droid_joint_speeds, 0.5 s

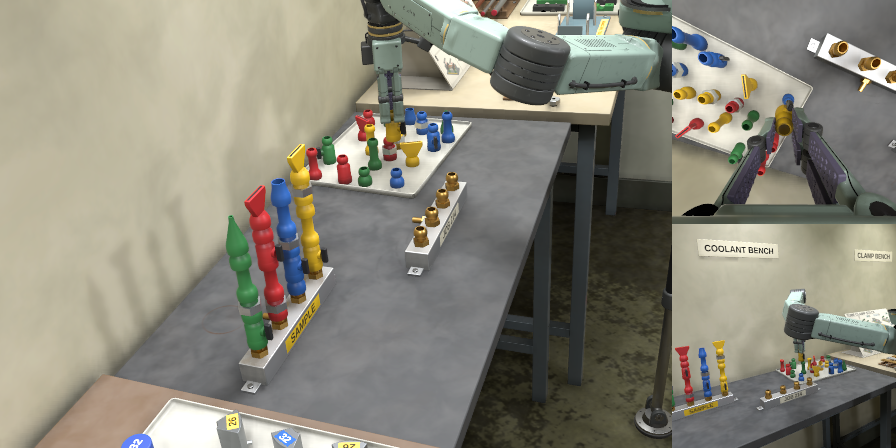R joints -53 104 75 104 73 100 120, 698 -6 142, 1 0 -100, -11 99 0, 20. Torso joints 618. Base. Camera 540 1376 717, 18 -84 -50, -98 -14 -12

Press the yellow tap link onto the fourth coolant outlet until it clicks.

[-0.65, -0.01, -0.08, 0.56, -0.11, -0.10, 0.07, 1.00, 0.001, 0.000, 0.000, 0.000]
